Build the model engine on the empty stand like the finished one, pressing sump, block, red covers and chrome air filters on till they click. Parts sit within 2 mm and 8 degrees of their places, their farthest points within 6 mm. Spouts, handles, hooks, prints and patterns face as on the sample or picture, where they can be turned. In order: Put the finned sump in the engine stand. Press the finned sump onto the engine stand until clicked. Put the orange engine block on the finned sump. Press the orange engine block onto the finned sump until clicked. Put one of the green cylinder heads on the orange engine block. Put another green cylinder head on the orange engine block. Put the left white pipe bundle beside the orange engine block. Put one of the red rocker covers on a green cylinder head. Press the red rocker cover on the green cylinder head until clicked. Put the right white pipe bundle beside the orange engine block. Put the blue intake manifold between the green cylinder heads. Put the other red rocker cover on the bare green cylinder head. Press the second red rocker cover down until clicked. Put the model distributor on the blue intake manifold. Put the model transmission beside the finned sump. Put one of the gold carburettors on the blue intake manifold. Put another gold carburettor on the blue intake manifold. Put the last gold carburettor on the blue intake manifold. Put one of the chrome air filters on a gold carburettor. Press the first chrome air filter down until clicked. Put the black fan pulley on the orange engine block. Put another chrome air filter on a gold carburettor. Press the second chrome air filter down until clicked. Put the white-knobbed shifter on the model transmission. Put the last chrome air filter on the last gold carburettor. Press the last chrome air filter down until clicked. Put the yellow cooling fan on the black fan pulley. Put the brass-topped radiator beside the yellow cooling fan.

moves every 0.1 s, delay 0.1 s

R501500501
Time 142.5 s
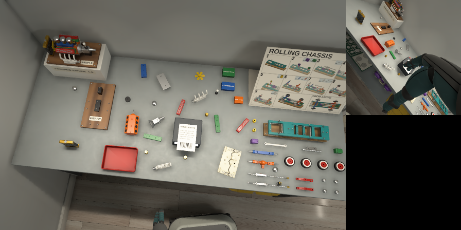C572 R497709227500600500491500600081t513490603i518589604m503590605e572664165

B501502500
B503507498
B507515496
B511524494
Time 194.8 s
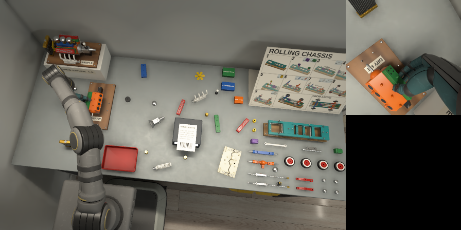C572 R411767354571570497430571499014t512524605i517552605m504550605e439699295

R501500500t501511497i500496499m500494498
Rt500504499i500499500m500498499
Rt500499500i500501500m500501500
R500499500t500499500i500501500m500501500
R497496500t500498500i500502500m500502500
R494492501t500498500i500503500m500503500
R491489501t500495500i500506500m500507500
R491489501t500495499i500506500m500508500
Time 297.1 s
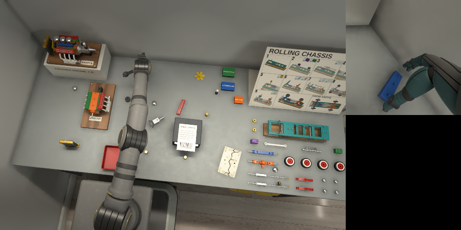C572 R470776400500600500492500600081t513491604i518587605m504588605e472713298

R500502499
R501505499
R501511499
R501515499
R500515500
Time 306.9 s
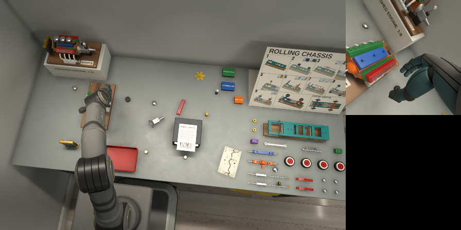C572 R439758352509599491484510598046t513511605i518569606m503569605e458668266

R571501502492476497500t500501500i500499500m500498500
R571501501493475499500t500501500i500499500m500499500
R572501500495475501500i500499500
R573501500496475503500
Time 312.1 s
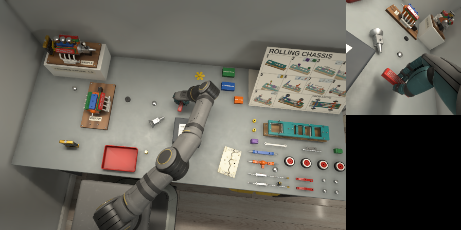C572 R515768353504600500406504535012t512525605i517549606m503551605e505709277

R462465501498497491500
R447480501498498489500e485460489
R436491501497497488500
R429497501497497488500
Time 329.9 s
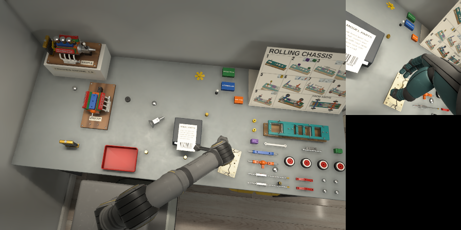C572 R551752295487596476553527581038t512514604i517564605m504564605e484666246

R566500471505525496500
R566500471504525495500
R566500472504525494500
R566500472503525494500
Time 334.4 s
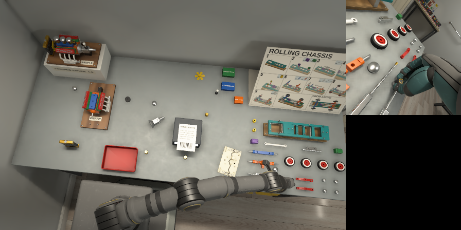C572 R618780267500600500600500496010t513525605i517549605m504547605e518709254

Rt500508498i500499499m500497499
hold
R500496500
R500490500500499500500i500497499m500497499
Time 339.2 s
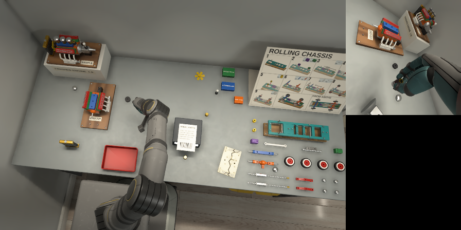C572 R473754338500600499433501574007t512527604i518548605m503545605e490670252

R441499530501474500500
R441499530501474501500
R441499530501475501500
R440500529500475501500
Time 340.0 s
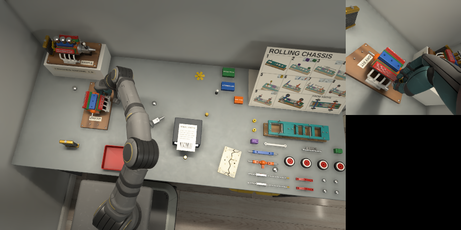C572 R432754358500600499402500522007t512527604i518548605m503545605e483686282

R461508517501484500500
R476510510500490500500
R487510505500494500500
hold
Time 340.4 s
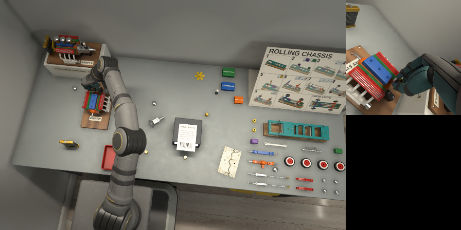C572 R420756364501600499400501504007t512527604i518548605m503545605e472697293

R499503500
hold
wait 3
R501499499t501509497
hold
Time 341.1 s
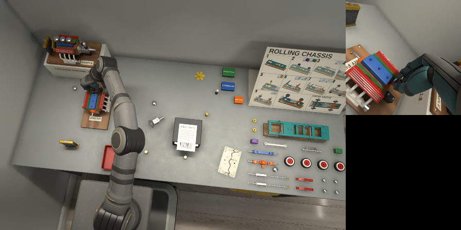C572 R419758364501600499400501502007t512527605i518548605m503545605e471699294

hold
hold
R502500498501496502500
R503501496501493503500
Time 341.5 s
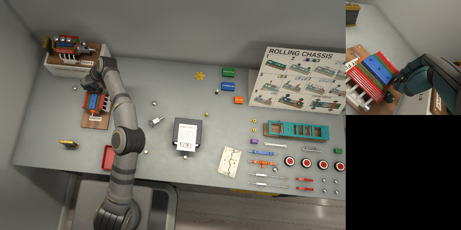C572 R419758364501600499400501503007t513527604i518548605m503545605e471698294

R503502496501493503500
R502502497
R501503499
hold
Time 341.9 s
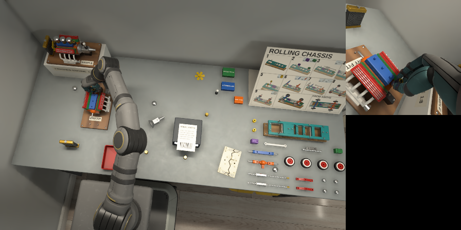C572 R420758363498600500400498496007t513527604i518548605m503545605e472700294

R500503500
R500504500
R500506500
R501506500
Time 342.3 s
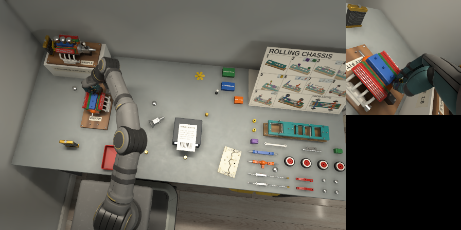C572 R420759363498600500400498496007t513527604i518548605m503545605e472700294

hold
R501502500
hold
hold
Rt500504499i500497499m500498499
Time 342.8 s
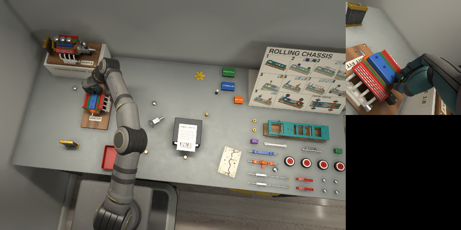C572 R420760363498600500400498496007t513527604i518548605m503545605e472701294

R501501500t500501500i500501500m500500501
Rt500499500m500501500
R501500500t500499500i500502500m500502500
R501495499t500498499i500503500m500503499
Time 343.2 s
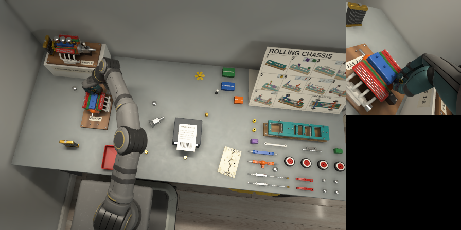C572 R420760363498600500400498496009t513525605i518548605m503546606e472701294

R501490499t500498500i500504501m500503500
R501486500t500494500i500508501m500511500
R501485500t500496500m500509500
R500489500t500498500i500505500
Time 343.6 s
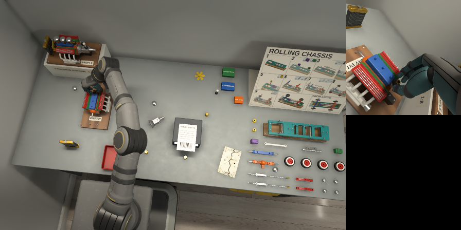C572 R420758363498600500400498496016t513523604i518552605m503550605e472700294

hold
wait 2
R501499500
hold
R503497499500501500500t500495500i500505500m500506500
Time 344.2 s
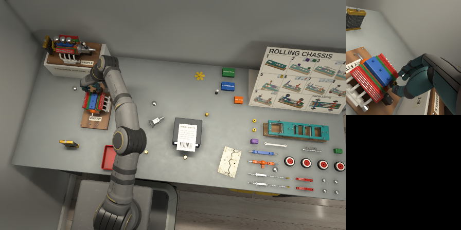C572 R420756363498600500400498496024t513521604i518557606m503557605e472699294

R505492498500503500500t500491500i500509500m500510500
R514488495500507500500
R526485489500512500500
R542487483500518500500e535469467
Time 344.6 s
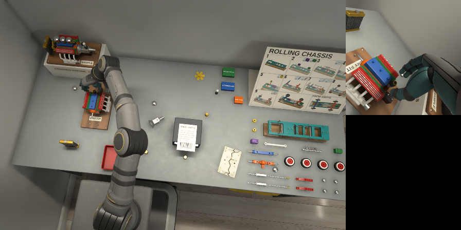C572 R422753362498600500400498500040t513513604i518565606m503566605e473697292

R554492477500522500500
R563496473499525500500
R566499472499525500500
R567500471499526500500
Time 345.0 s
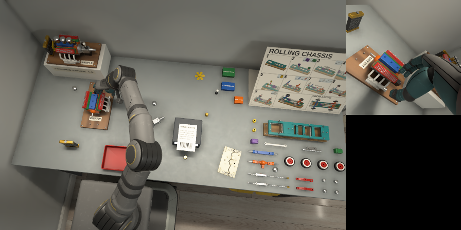C572 R439751355498600501403498524042t513512604i518566606m503567605e485686280

R567500471499526499500
R568500471499526499500
R567500472499526499500
R567501472499525500500
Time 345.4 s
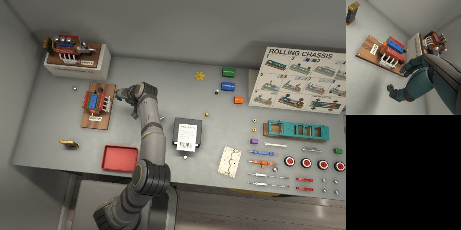C572 R458751347499600501412498548042t513512604i518566606m503567605e492677264

R565503473499525500500
R558511476499524500500
R547523481499523499500
R532538487499520499500
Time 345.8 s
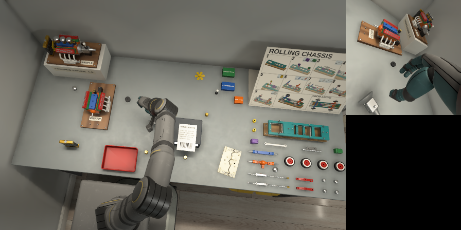C572 R479752338499600501429499571042t513512604i518566606m503567605e493672251

R517550493499517499500
R507552497499513499500
R502543499500509499500
R500529500500505500500
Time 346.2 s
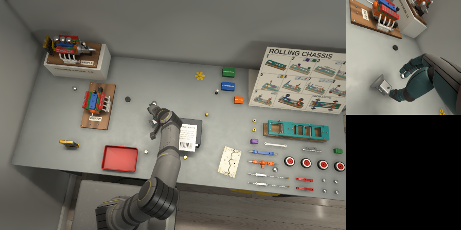C572 R487767335500600500446500584042t513512604i518566606m503567605e496675251

hold
R499506500500501500500
R500501500
hold
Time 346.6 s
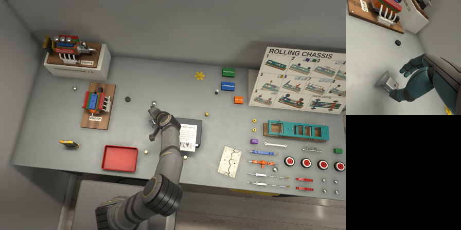C572 R487773335499600500449500586042t513512604i518566606m503567605e499677253

hold
R500510501t500506500i500495500m500495500
R500519501
R500524501i500494500m500495500
R500521500t500504500i500494500m500495500
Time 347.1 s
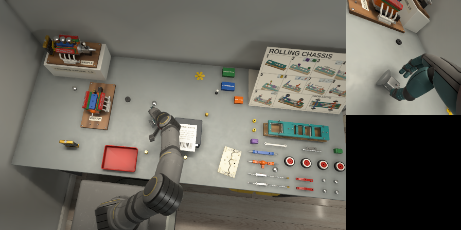C572 R487775335500600500449500586035t513516604i518563606m503564605e500679254

R500513500t500504500i500494500m500495500
Ri500494500m500495500
Rt500504500i500494500m500495500
Rt500504500i500494500m500495500
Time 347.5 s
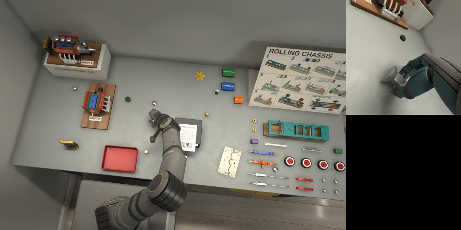C572 R487781335500600500449500586025t513520604i518556606m503558605e502682255

R500500500t500504500i500494500m500495500
Rt500499500i500499499m500495500
Rt500501500i500497499m500499500
Rt501507498i500494498m500499499
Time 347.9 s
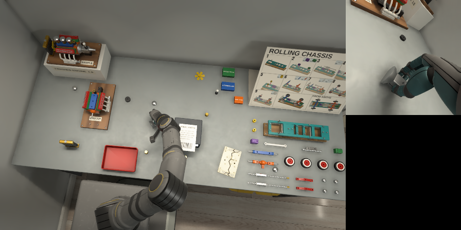C572 R487781335500600500449500586019t513521605i518552606m503553606e502682255

Rt501514497i499491498m500498499
Rt501517496i499490497m500496498
hold
Ri500489496
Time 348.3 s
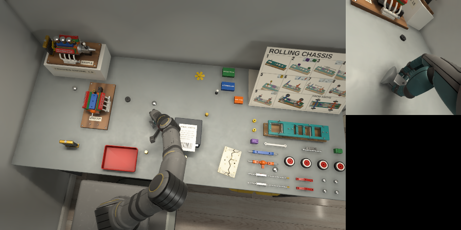C572 R487781335500600500449500586017t512522605i518552606m503553605e503682255

hold
hold
R500500501
hold
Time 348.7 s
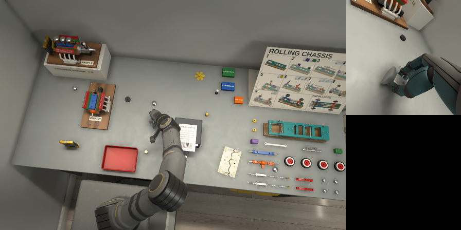C572 R487781335500600500449500586017t512522605i519551606m503553605e503682255

hold
hold
R500494500500499499500
R500485500500499498500
R499469501500497495500
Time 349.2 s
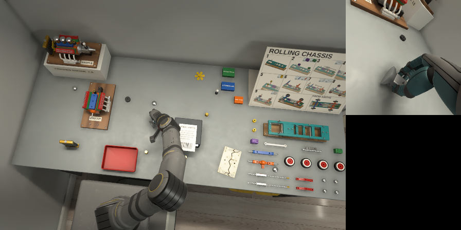C572 R487780335500600500449500586017t512522605i519551606m503553605e502682256

R499454501500495492500
R499440500500493488500
R498432500500491486500t503515496
R494431502500490484500
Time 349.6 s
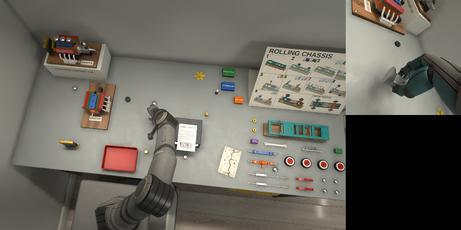C572 R487765335510600501444505583017t512522605i519551606m503553605e494673252

R489436505499490483500
R477450512498488483500
R464465519497487483500
R450482527496486483500
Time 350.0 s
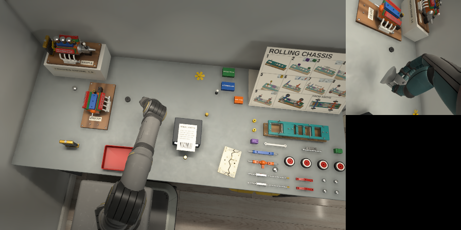C572 R483746337528596502437517576017t513522605i519551606m503553605e478664248

R441492533496485485500
R437498537495485488500
R436500538495485492500
R436500538494485497500
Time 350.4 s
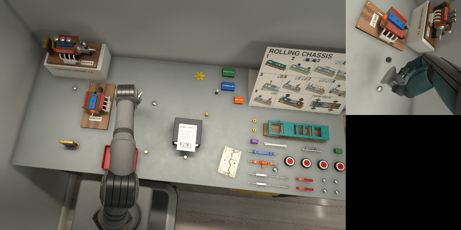C572 R468742346541591503430530565017t513522605i519551606m503553605e473665256

R435500537494485501500
R436500536493485506500
R438500536493485510500
R441500535494485514500
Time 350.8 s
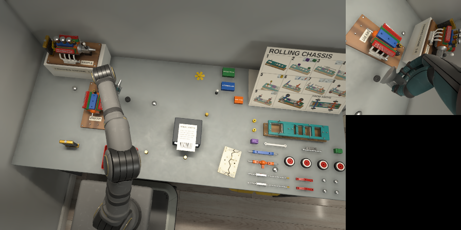C572 R444742359541591503419534548017t513522605i519551606m503553605e472673273

R444501534494485516500
R451508530495486518500
R461519525496486519500
R475536517497488519500
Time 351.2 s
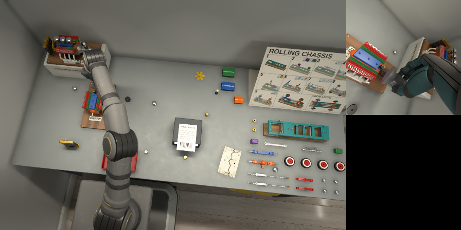C572 R426744370524597502408522532017t513522605i519551606m503553605e467688289

R487550510498489518500
R496556504498492515500
R500553500499494512500
R501540498499496508500
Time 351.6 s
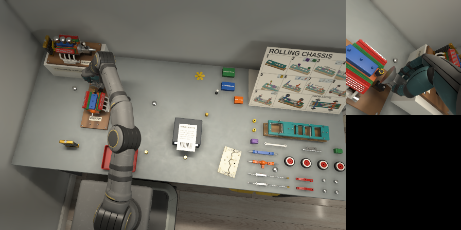C572 R420757373507600500402507521017t513522605i519551606m503553605e467703296

R501526498
R501513499
hold
hold
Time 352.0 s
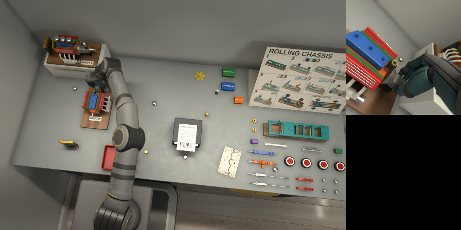C572 R420768373500600500402500517017t513522605i519551606m503553605e470709298

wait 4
R501499499
hold
hold
R500499499
hold
hold
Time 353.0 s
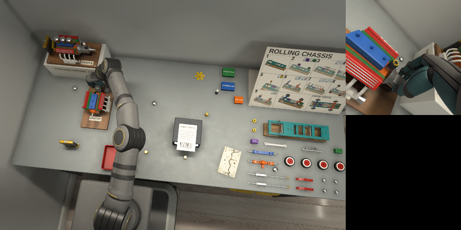C572 R420768372500600500402500517017t513522605i519551606m503553605e470709298

hold
R501500499499498501500
R501501498499497501500
R500502497
R500502498
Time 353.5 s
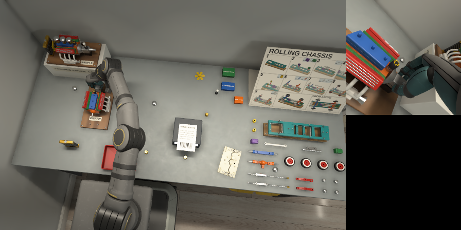C572 R420768372499600499401500515017t513522605i519551606m503553605e470709298

R500502499
R501502500
R501503500
R501504500
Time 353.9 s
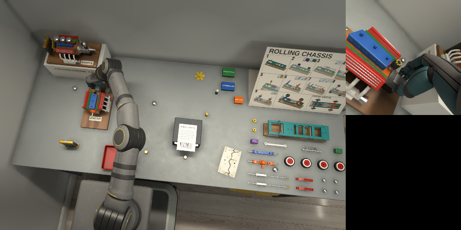C572 R420769372499600499401499515017t513522605i519551606m503553605e470710298

R501505500
R500506500
hold
hold
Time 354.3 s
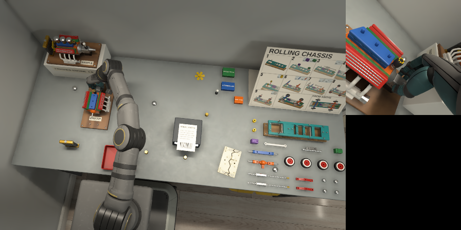C572 R420771372499600499401499515017t513522605i519551606m503553605e470711298

hold
Rt501508498i499495498m500498499
R501500500t501500500i500500501m500500501
Rt500499500i500501500m500501500
Rt500498500i500501500m500502500
Rt500498500i500502499m500503499
R501498500t500497500i500503500m500503500
R500493500t500494499i500510499m500508500
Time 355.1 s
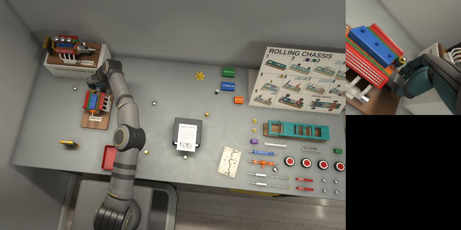C572 R420771372499600499401499515022t513519605i519553606m503555605e470711298

R500486500t500497500
R500481499i499506500
R501480500i499502500
R501485499
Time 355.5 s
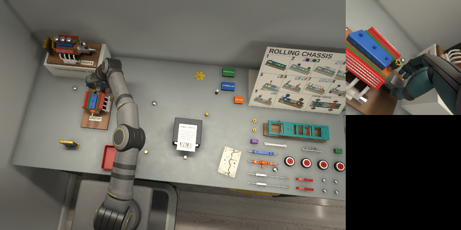C572 R420768372499600499401499515034t513515605i518562605m503562605e470709298

hold
hold
hold
hold
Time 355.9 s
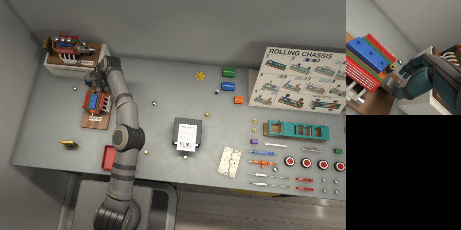C572 R420765372499600499401499515034t513516605i518562605m503562605e470708297

R503494500500501500500t500498500i500503500m501502500
R507489499500502500500e508496497
R520484496500504500500i500502500m500502500
R534483492500507500500m500501500
R551487488500510500500
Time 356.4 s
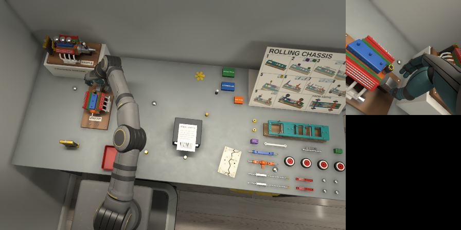C572 R422762371499600499401500517038t513514605i518565605m504564605e472706296

R563492485500511500500
R570497483500512500500
R573499483500512500500
R574500483500513500500
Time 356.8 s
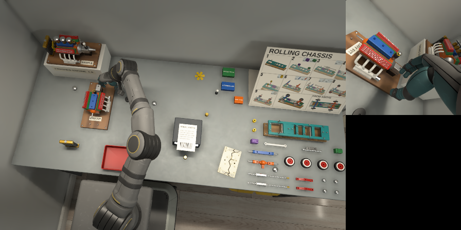C572 R440759367499600499404499528038t513514605i518565605m504565605e485699289

R574500483500513500500
R574500483499513500500
R574499483499512500500
R574500483499512499500
